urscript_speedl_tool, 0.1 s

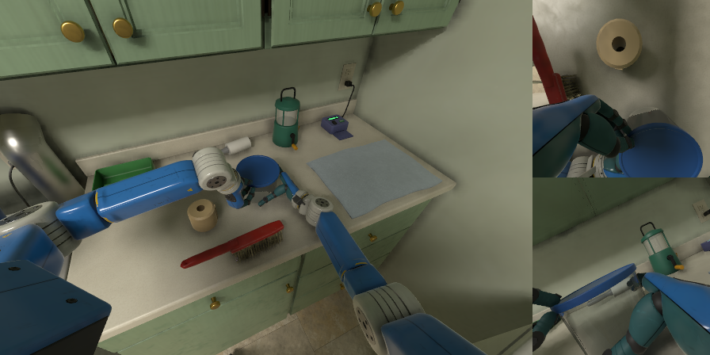R -18 553 551, -95 26 17, 10 -26 96, 96, tips 16 -31 112, 21 124 112, 4 125 113. L -51 491 476, 45 41 79, 9 -91 41, 5, tips 18 -36 125, 23 -56 126, 5 -55 124. Base. Camera 589, 0 69 72, 100 0 0

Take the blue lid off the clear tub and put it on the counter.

speedl(in_tool([0.000, 0.000, 0.000, 0.00, 0.00, 0.00]), a=5) # right
rq_move(0) # right
set_thumb([0.000, 0.000, 0.000]) # right
set_index([0.000, 0.000, 0.000]) # right
set_middle([0.000, 0.000, 0.000]) # right
speedl(in_tool([0.000, 0.000, 0.000, 0.00, 0.00, 0.00]), a=5) # left
rq_move(227) # left
set_thumb([0.000, 0.026, 0.002]) # left
set_index([0.008, -0.027, 0.004]) # left
set_middle([0.000, -0.030, 0.001]) # left
set_base([0.000, 0.000, 0.00])
